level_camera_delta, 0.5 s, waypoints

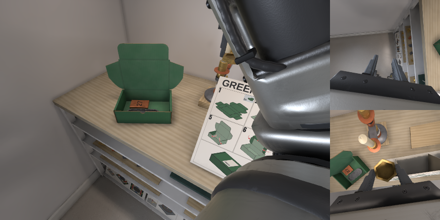R 200 169 427, 10 98 20, 89 1 -46, 56. L -368 263 122, -24 93 29, 77 0 64, 39. Base. Head -40 42. Camera 488, 0 67 74, 100 0 0

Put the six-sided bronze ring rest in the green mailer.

R375544557500473501490 L500499500 B500500500 E501500
